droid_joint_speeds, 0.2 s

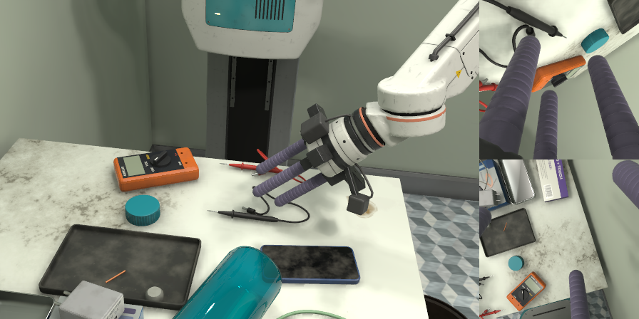R joints 170 -15 -25 94 45 -57 138, 663 -336 409, 58 -10 -81, 34 -87 35, 116. L joints 127 40 35 102 7 -45 71, 600 84 70, 1 -74 -67, 87 -33 37, 50. Torso joints 566. Camera 1273 95 579, -82 -7 -57, -12 99 5

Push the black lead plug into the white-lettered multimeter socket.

[0.00, 0.00, 0.00, 0.00, 0.00, 0.01, 0.00, 0.00, -0.02, -0.03, 0.02, 0.00, 0.00, 0.05, -0.01, 0.72, 0.000]
